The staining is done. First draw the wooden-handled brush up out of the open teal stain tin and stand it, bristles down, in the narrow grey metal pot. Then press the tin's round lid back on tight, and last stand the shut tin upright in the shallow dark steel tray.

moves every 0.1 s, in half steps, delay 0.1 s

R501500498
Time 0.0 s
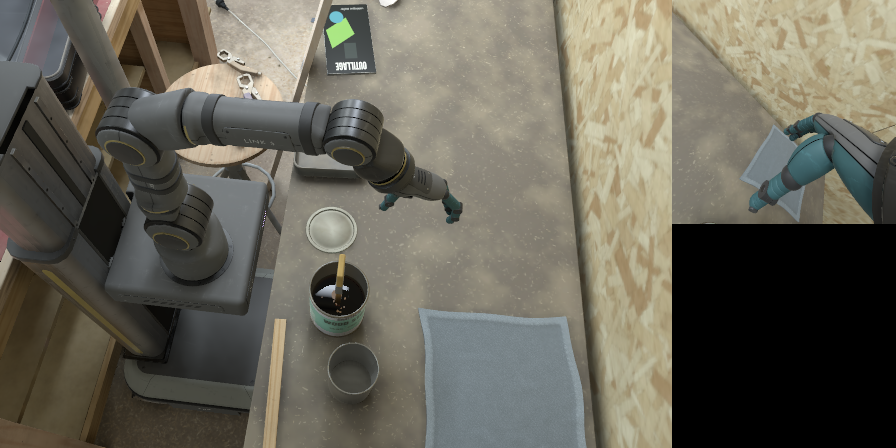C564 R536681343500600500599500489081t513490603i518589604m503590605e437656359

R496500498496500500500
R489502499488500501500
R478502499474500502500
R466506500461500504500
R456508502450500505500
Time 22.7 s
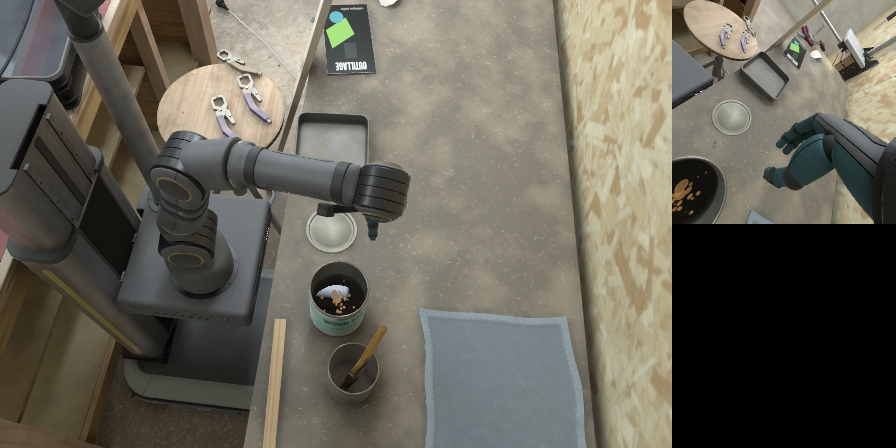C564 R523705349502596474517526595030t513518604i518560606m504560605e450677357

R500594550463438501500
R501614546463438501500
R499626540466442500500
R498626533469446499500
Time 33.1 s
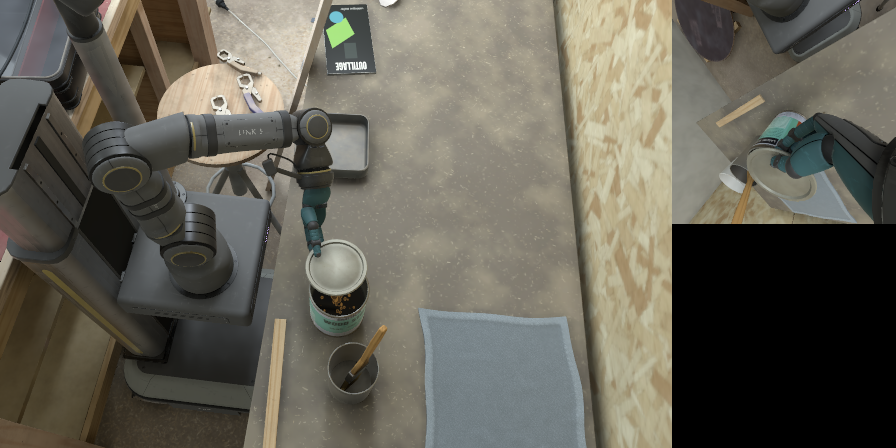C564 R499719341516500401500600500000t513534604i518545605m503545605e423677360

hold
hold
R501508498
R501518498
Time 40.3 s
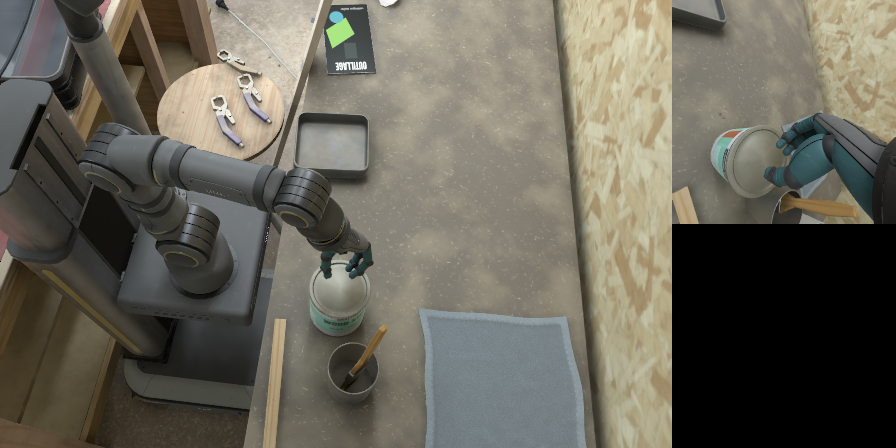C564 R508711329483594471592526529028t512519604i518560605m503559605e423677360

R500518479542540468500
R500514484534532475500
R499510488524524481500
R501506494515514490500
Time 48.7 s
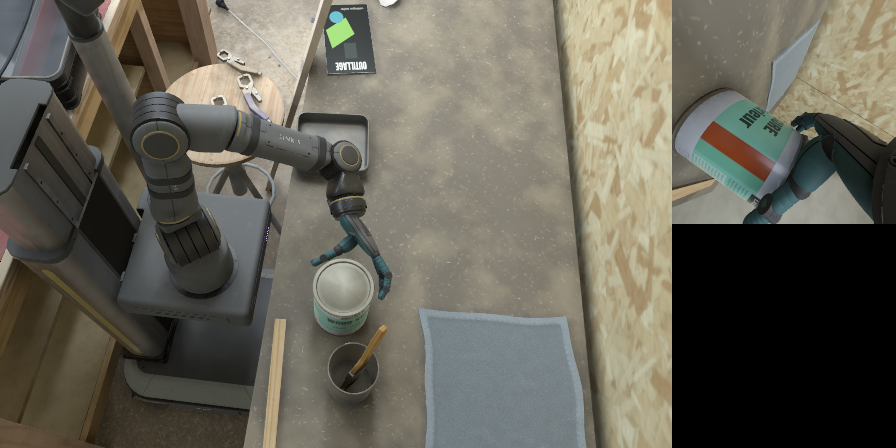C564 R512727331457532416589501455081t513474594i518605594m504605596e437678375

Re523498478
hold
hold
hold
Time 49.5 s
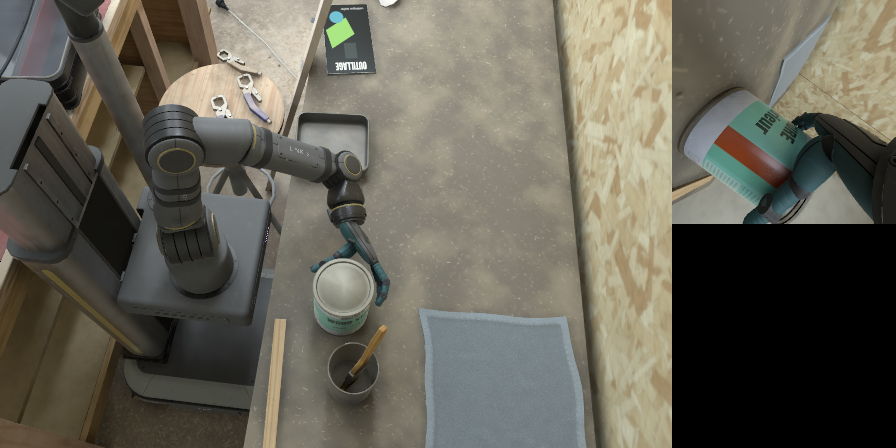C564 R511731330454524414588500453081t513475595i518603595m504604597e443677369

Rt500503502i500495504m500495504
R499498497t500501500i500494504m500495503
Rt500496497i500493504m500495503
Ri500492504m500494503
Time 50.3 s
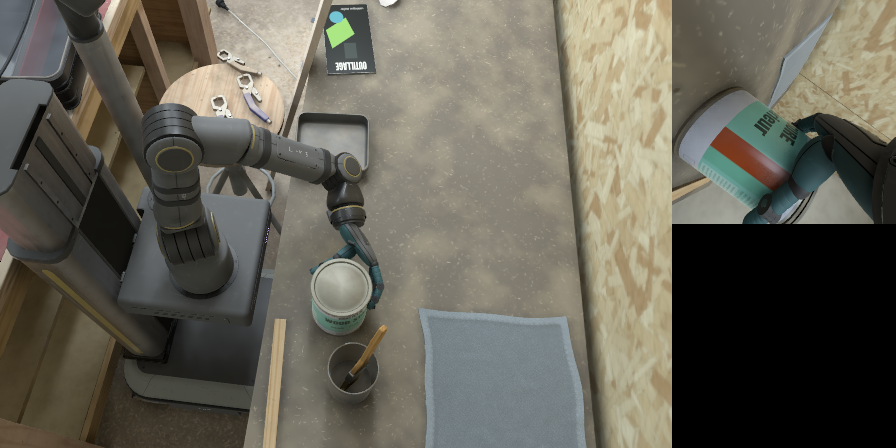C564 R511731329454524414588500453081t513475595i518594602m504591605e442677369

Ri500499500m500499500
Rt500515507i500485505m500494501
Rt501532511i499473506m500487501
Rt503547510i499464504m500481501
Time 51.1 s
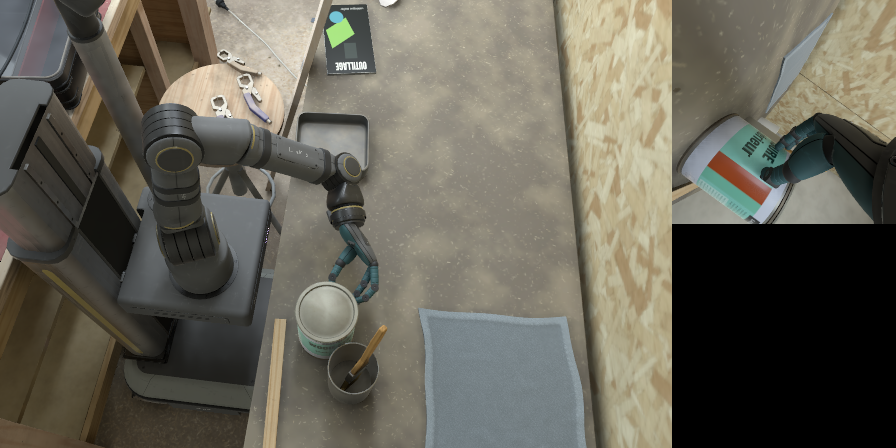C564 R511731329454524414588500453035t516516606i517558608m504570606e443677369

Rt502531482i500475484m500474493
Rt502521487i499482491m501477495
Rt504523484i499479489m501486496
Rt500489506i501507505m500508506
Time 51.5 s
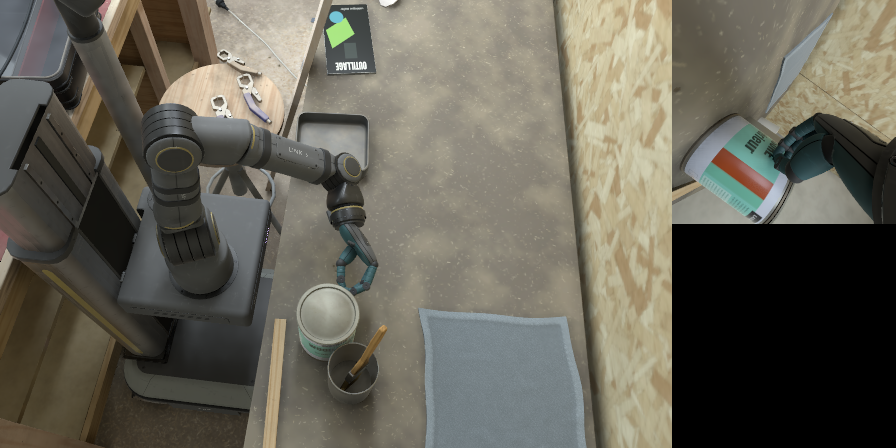C564 R511731329454524414588500453000t513538599i517542602m504541600e443677369

Rt500492505i500504503m499504505
Rt499495504i500501502
Rt500502501i500497501m499499502
Rt500504501m499497501
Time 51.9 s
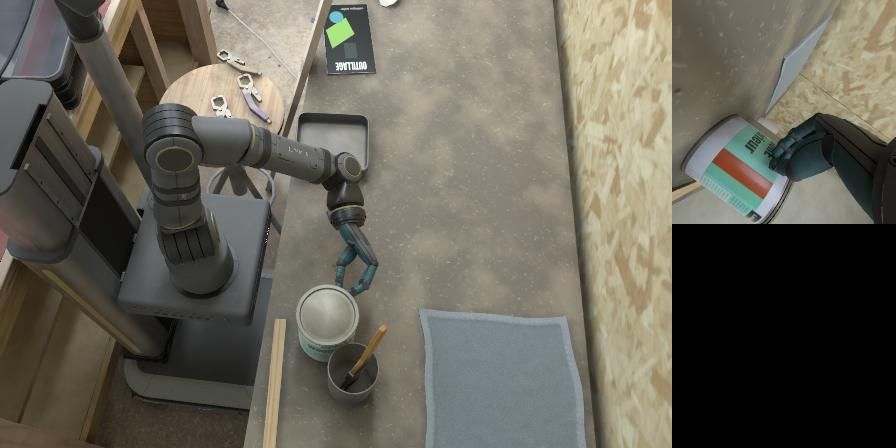C564 R511731329454524414588500453002t513531604i518545605m504544605e442677369

Rt500505500
Rt500506499i500495499m500499500
Rt501509496i499493497m500499499
Rt500489502i501512502m499518503
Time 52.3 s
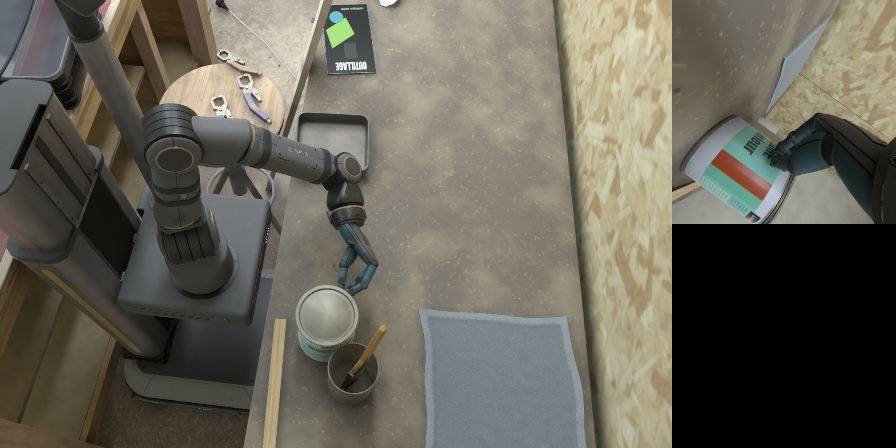C564 R511731329454524414588500453000t512535605i518542606m503542605e443677369

Rt500458499i502540500m499546499
Rt500439489i501562488m500563489
Rt499448485i499549486m501548485
Ri498528487m501524488
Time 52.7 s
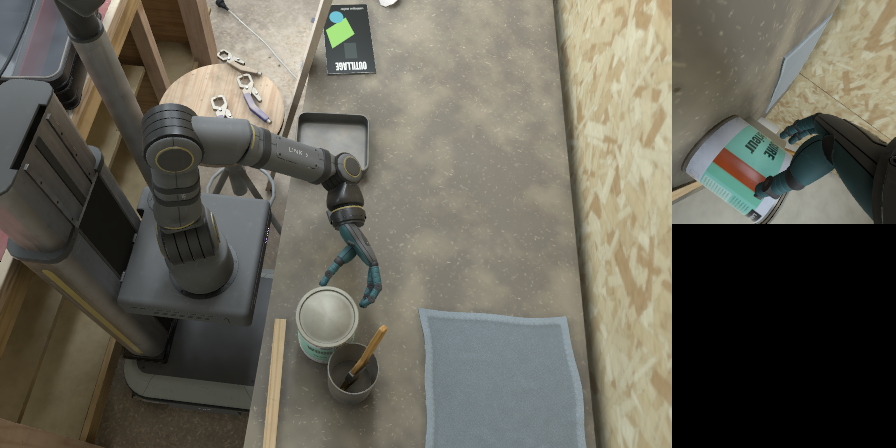C564 R511731329454524414588500453081t512489603i519590603m502593602e443677369

Rt501489492i499511492m501509494
hold
R500500496
R492500485
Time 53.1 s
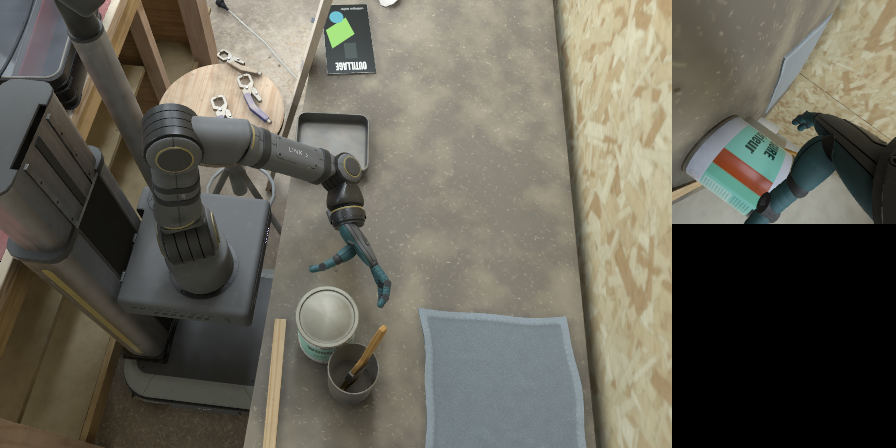C564 R511731329454524414588500453081t513471592i518607592m503608593e442677369

R484500471
R476500456
R471498448
R472500446
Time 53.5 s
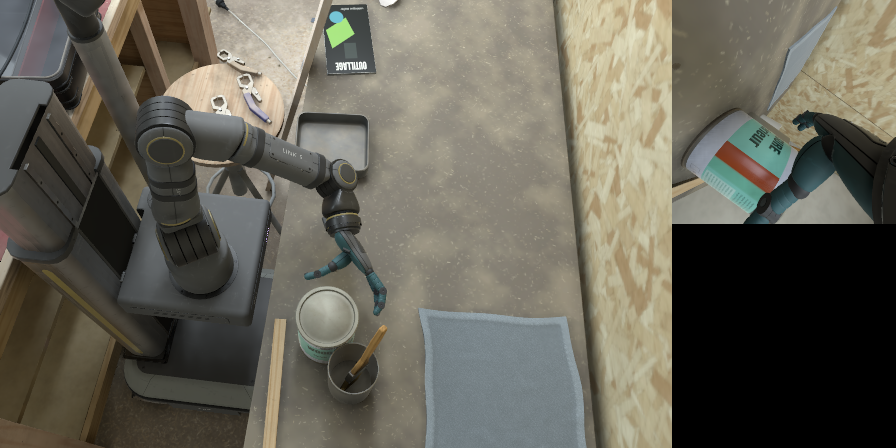C564 R508731324454524414588500453081t513471591i518608591m504608593e439677373

R474500452
R480500462
R486500472
hold
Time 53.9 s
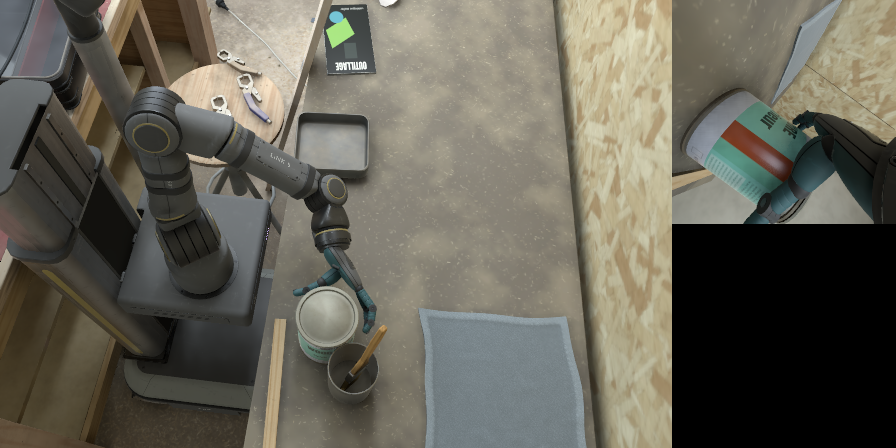C564 R504731317454524414588500453081t513471591i518608591m504608593e434679379

R498500492
hold
hold
Rm500499500
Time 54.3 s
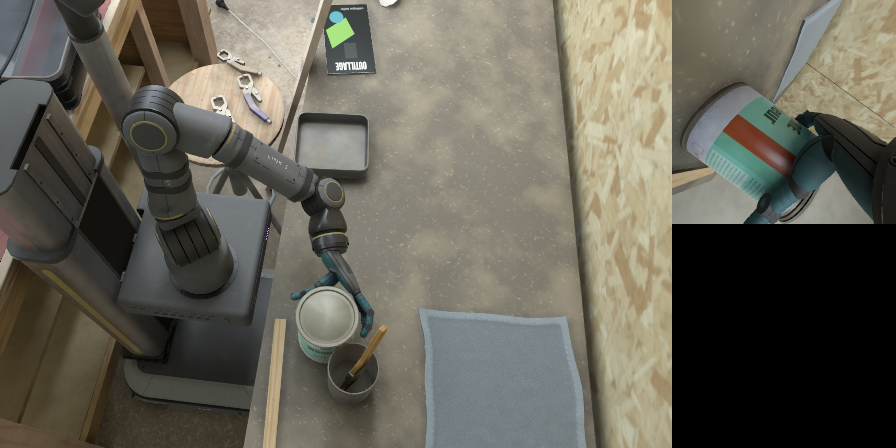C564 R503731316455524414588500453081t513471591i518608591m504608593e434679380

Rt500506505i500495505m500494505
Rt500511508i500489509m500488509
Rt500511508i500487509m500489509
Rt500506504i500492505m500489507
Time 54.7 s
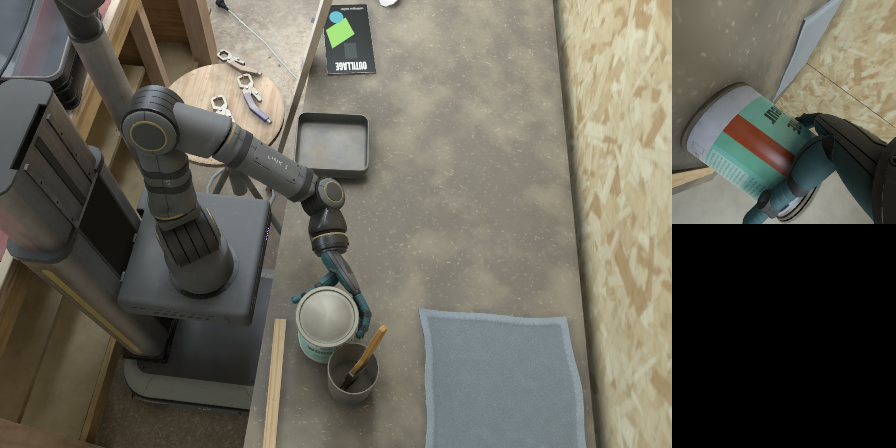C564 R503731316454524414588500453081t513476595i518604596m504603597e434679380

Rt500495496m500499500
Rt500509503i499486505m500494500
Rt501529508i499475506m500488500
Rt502538510i499472505m500486502
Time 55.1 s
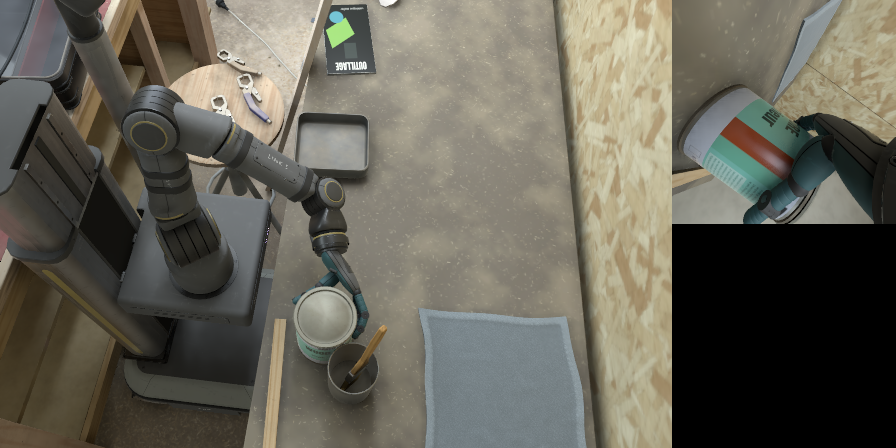C564 R503731316455524414588500453081t513480598i518593601m504595601e434679380

Rt501532507i500478503
Rt501535505i500473504m500485503
Rt501536504i499471505m500484503
Rt501538503i499469505m500482503
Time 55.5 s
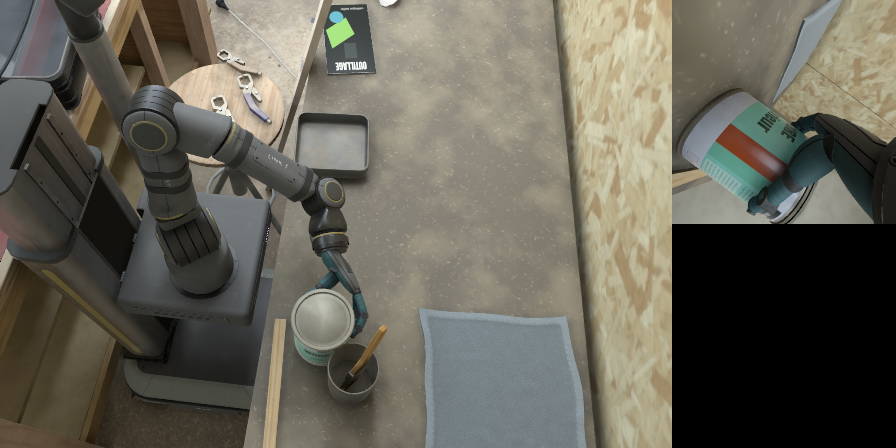C564 R503731316455524414588500453081t513488602i518591603m504592603e434679380

Rt501539502i499468504m500481502
Rt501535503i500472504m500484502
Rt501534503i500474504m500485501
Rt501536503i500473504
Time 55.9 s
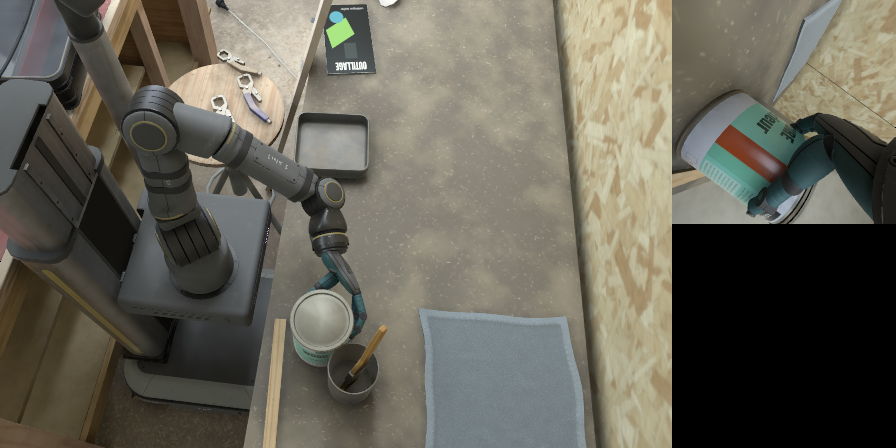C564 R503731315454524414588500453081t513486602i518590604m503591604e434679380

Rt501534503i500474504
Rt500532503i500474504
Rt500530503i499476504m501485502
Rt499520503i499481504m501489502
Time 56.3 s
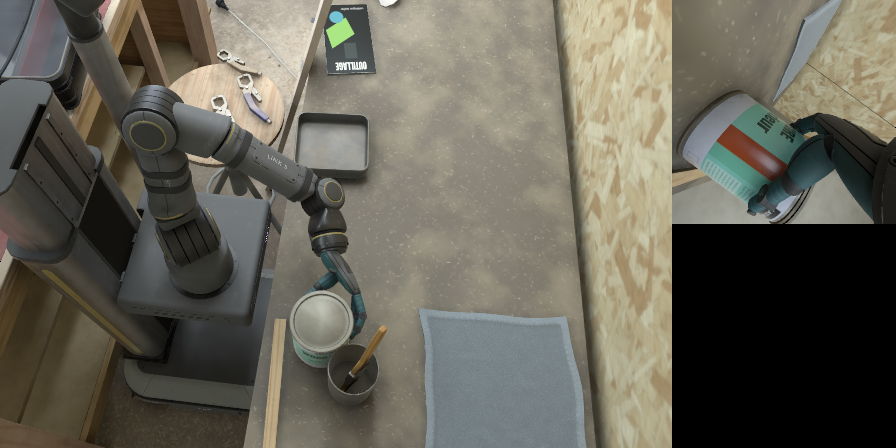C564 R503731316454524414588500453081t513488602i518590603m503592604e433679380

R503500499t499511502i500487504m500492502
Rt499504500i500491503m500494501
Rt499499498i500494502m500495501
R501494503t499496497i500495502m501496501
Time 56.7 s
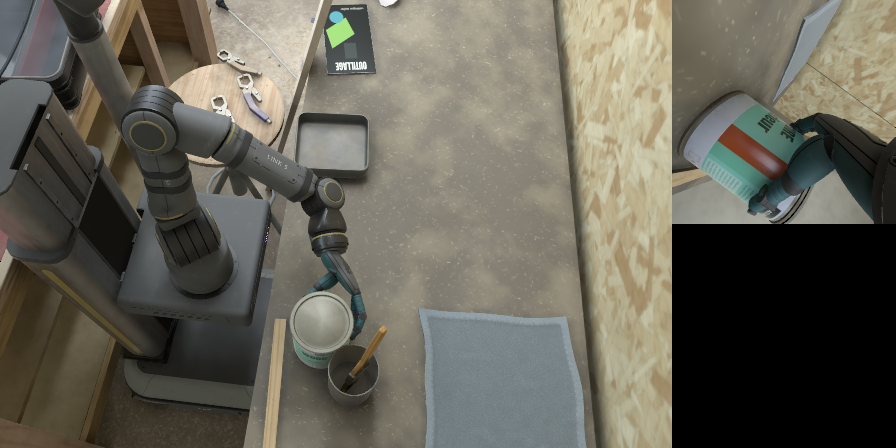C564 R503731315454524414588500453081t513488602i518592603m503593604e434679380

R497484505t499500499i500495502m501495501
R494474508t499515504i500488503m500492501
R491470509t501533505i499477504m500487501
R494474508t502544503i499471503m500484501
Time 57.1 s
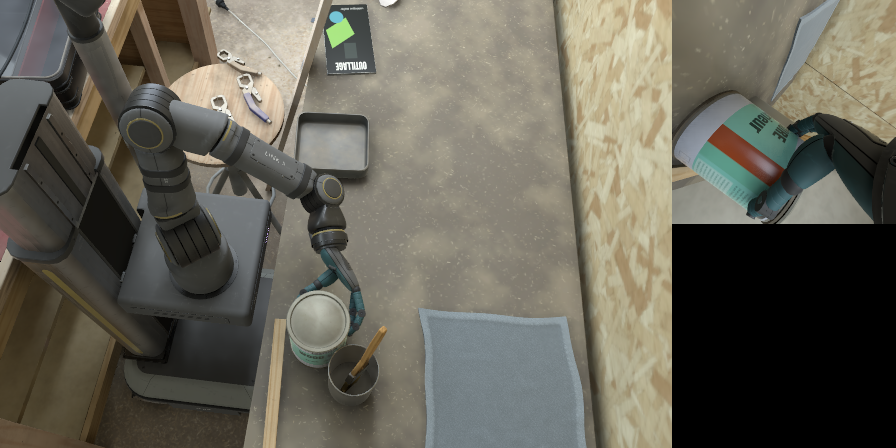C564 R503729316454524414588500453081t513486601i519587605m504589605e432680381

Rt500534504i499478503m500488501
R501490503t497531504m499485501
Rt495523503i499484503m499488501
Rt495515503i499490502m499492501
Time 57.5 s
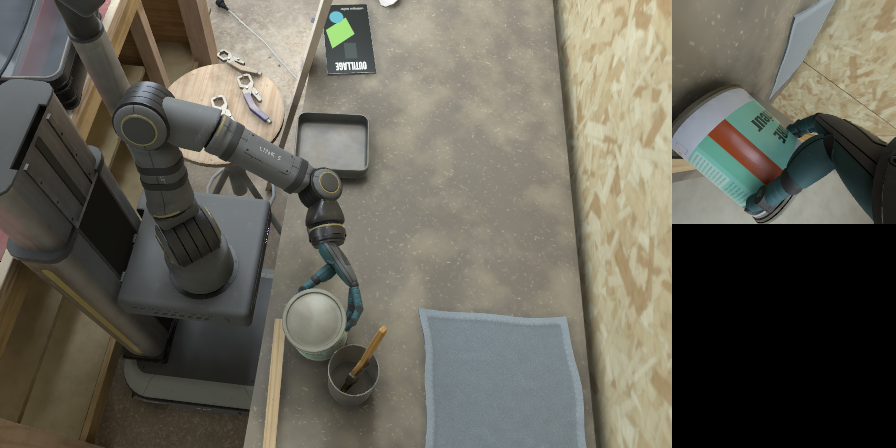C564 R502727317454524414588500453081t515487602i519586605m504587605e429681383

Rt495510502i499493502m500494501
Rt495506501i499494502m500495501
R504504505t495504500i499495501
R509508509t495505500i499493501m500494500
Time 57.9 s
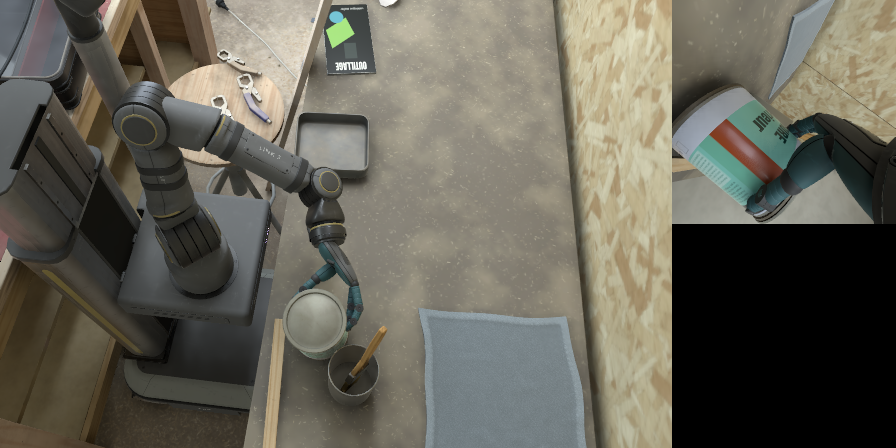C564 R502726317454524414588500453081t515487602i519588605m504589605e429681383

R512512516t496507501
R510514515
R509510509t498507502m500495501
Rt501502501m499499500
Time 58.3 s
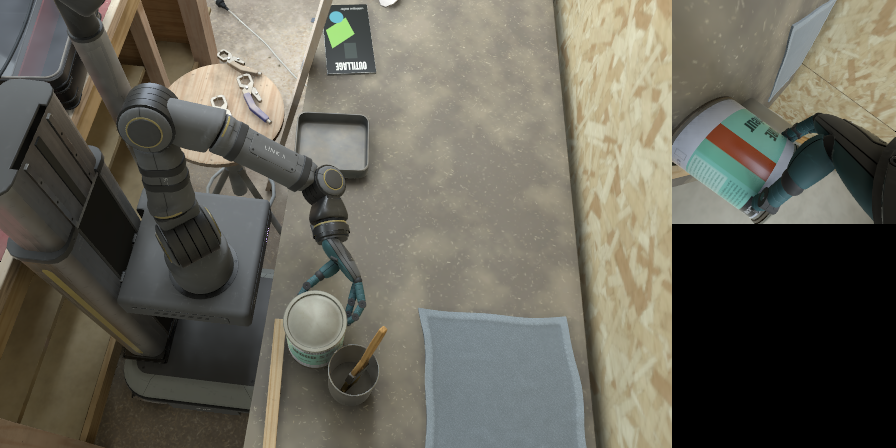C564 R504728320455524414588500453079t510491602i518581607m504583605e431680382

Ri500500499
Rt502499500i500501499
Rt502499500i500502499m500501500
Rt501503502i500499499m500496500
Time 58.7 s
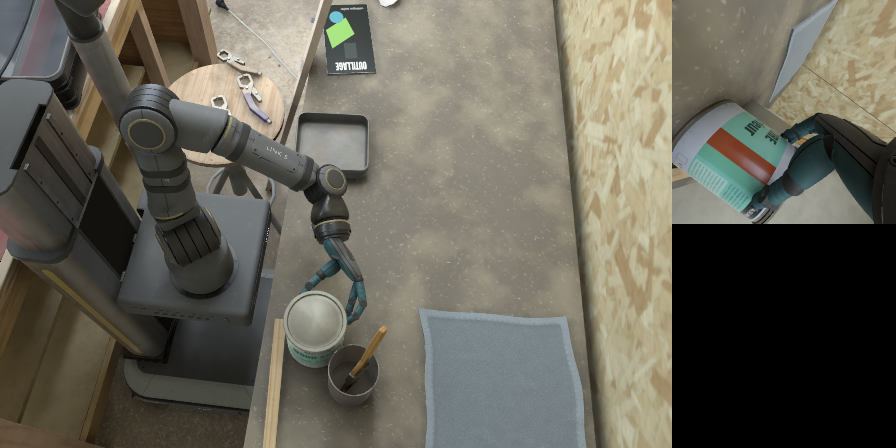C564 R504729320454524414588500453077t512491603i518579607m503583605e432680381

R499502497t500502501m500498500
Rt499500500i500501500m500501500
Rt499499499i500503499m500503500
Rt499498499i500503499m500504500
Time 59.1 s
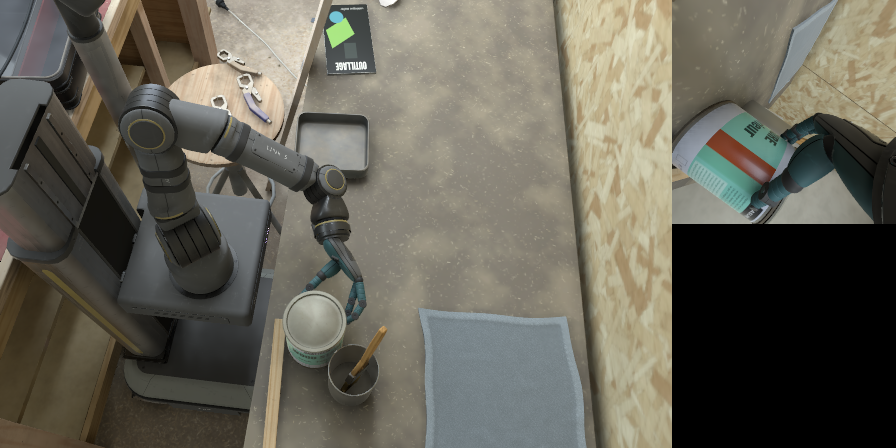C564 R504729320455524414588500453076t512491604i517578607m503581605e432680381

Rt500497499i500504499m500504500
Rt500496499i500506498m500504500
Rt501492497i500517493m500509498
Rt501490495i500522489m500514494
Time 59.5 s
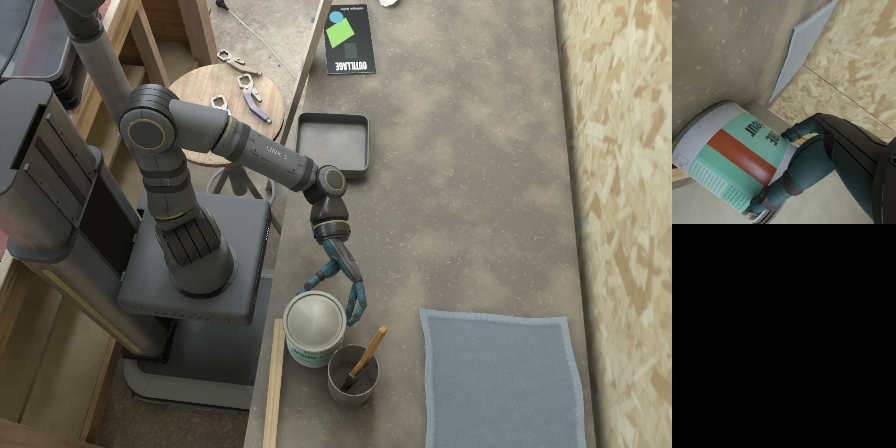C564 R504729320454524414588500453081t511487602i517581607m503587606e432680381

Rt501488492i500523487m500516491
Rt499491493i500515489m500512491
Ri500507495m500507495
Rt500498498i500501499
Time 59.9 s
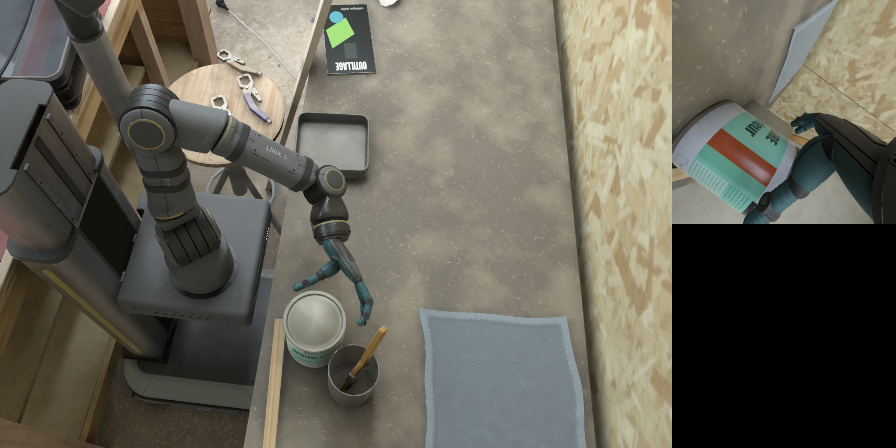C564 R504729320454524414588500453081t512474594i517606594m503604596e432680381

R497500496498500504500
R494500490494500508500
R487498482490500515500t501500500
R484498475487498520500
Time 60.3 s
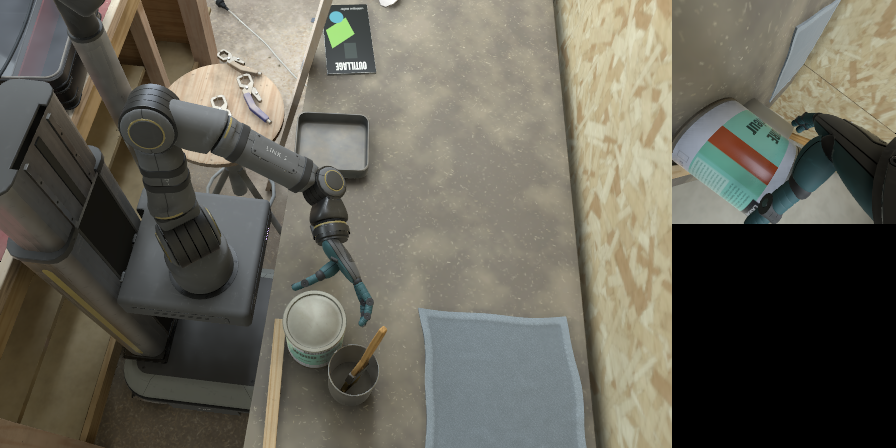C564 R503729319454522414588501453081t512473593i517605594m503605595e432680381

R483496473486498522500
R484498475487498520500
R489498483490498515500
R494498490
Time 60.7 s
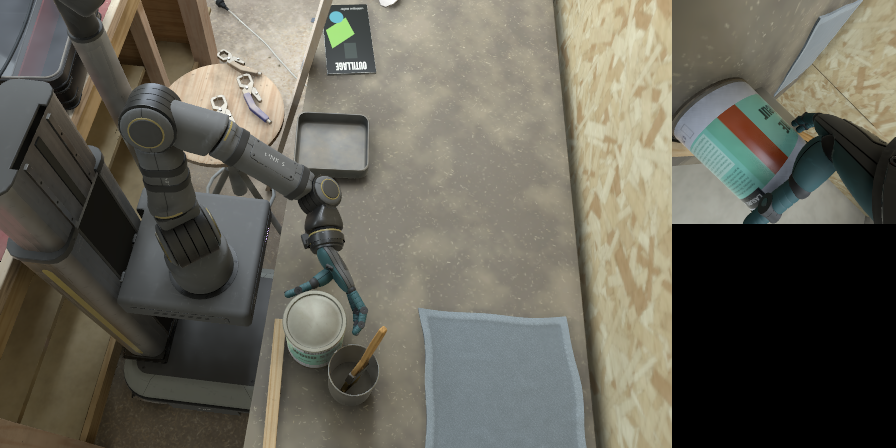C564 R500728315453510412588508454081t513473593i517605594m503605595e432680381

hold
hold
R501500498
hold
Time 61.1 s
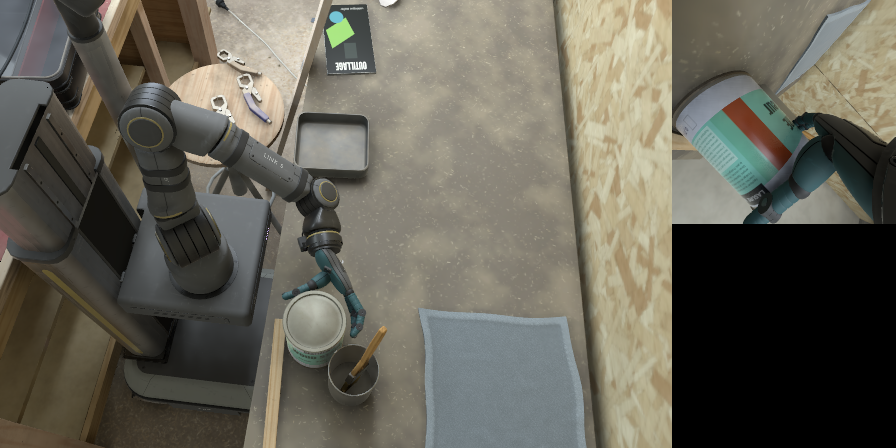C564 R500728315453507412588510454081t513473593i517605594m503605595e432680382

Rt500503502i500496503m500496503
R500500496t500507505i500491506m500491506
R499500493t500511507i500488508m500487508
Rm500495504
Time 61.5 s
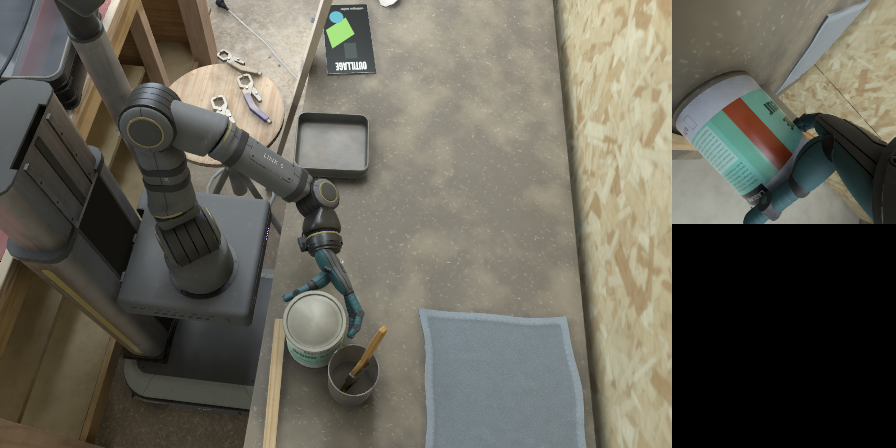C564 R499728315453507412588510454081t513478596i517600598m503600600e432680382

Rt500502502m500495503
Rt500499498i500496501m500498500
R499500497i500496501
Rt500504501i500492503m500495501
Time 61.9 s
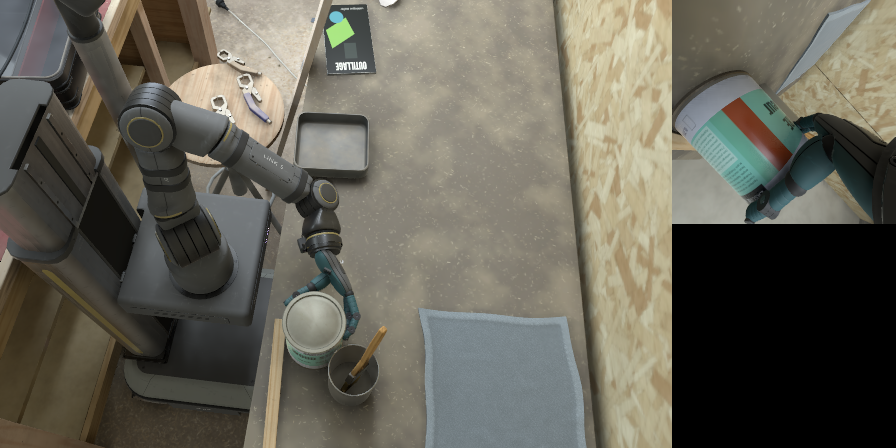C564 R499728314453507412588510454081t513481599i517594601m503593603e432680382

Rt500506503
Rt500506503i500493503
Rt500506502i500493502m500497501
Rt500508503i500491504m500495502
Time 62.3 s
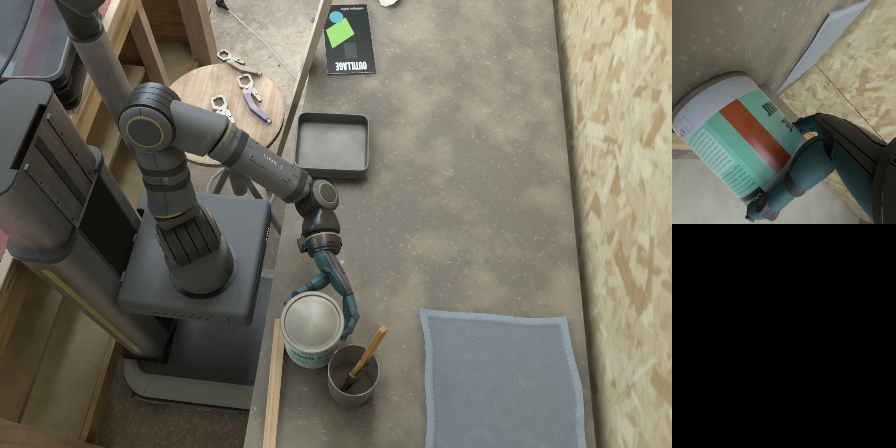C564 R499728314453507412588510454081t513483600i517592603m503591604e432680382

Rt500510503i500490504m500494502
Rt499511503i500487504m500493502
Rt499512503
R501494498t499513503m500493501
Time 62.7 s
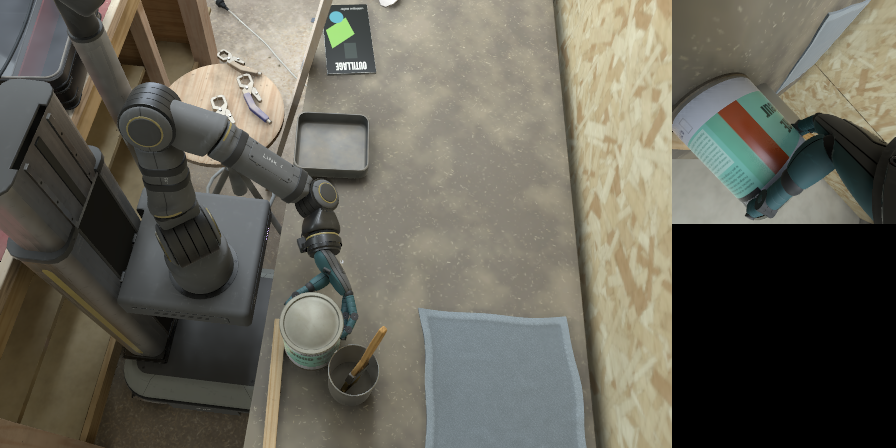C564 R499728314453507412588510454081t513484601i518591603m503590605e432680382

R504484502t499514503i500486504
R504476505t498509502i500489503m500495500
R505470507t496505501i499491503m500496501
R503476504t496501500i499495502m500497501
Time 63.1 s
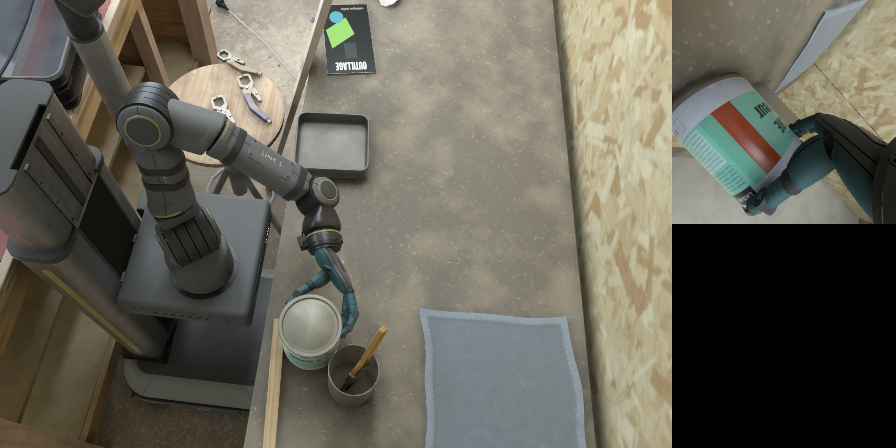C564 R500725315453507412588510454081t515487602i518589604m504589605e431680383

R504482502t496499499i499497501m500499500
Rt498500500i500497501m500497500
Rt499499500i500501500m500498500
Rt500499500i500501500
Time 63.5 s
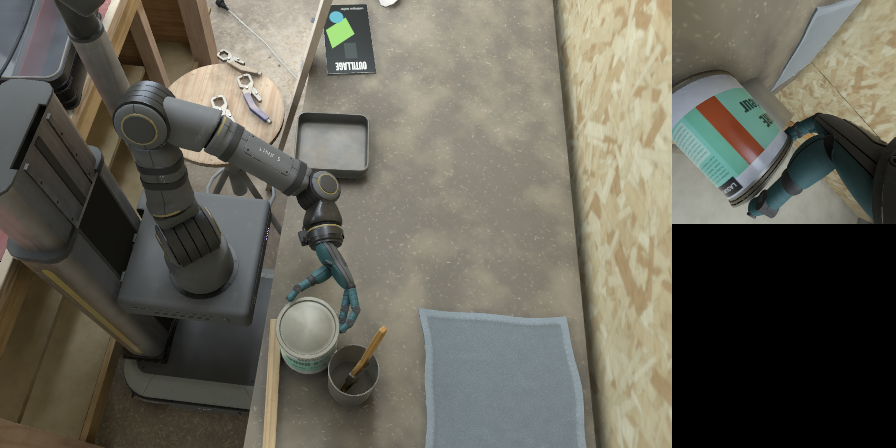C564 R500723315453507412588510454081t512486601i518585606m504587605e429681384

R499502497t500501501i500508497m500506499
Rt501495498i500505498
Rt502489495i502516492m500518495
Ri503514493m500522492
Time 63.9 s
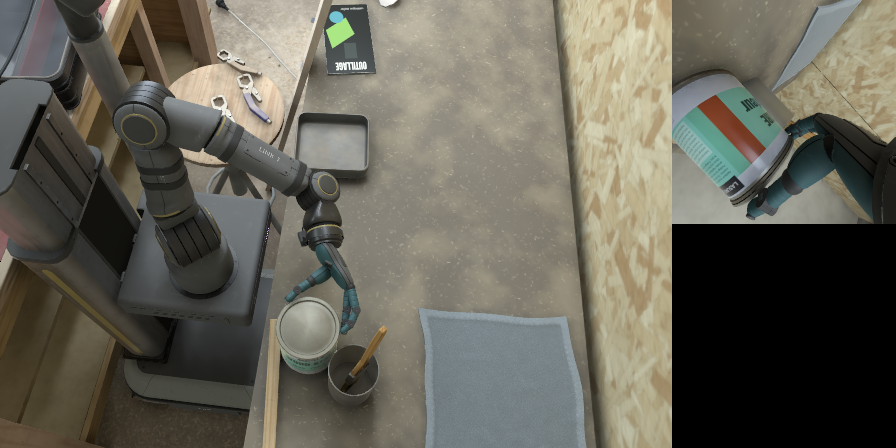C564 R500723315453507412588510454081t513485601i518590604m504590605e429681384

Rt501493496i503515491m500519492
Ri502513490m500514493
Rm500510495
Ri501509492m500508496
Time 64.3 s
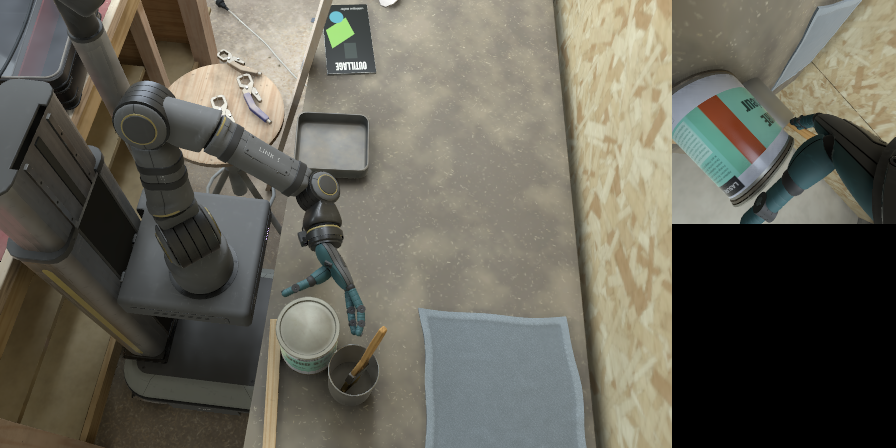C564 R500723315453507412588510454081t514474596i521608594m504615596e429681384

Ri501508492m500505497
Ri501508492
Ri501508491
Ri501507492
